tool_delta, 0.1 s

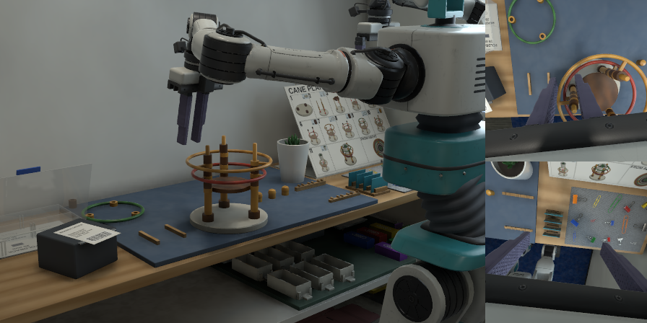R 379 248 1894, 0 100 0, 78 0 63, 128. L -123 331 1527, -14 98 11, 70 2 71, 32. Base. Camera 552, 0 25 97, 100 0 0

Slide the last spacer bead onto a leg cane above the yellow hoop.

R500500500 L550487512505514491494 B500500500
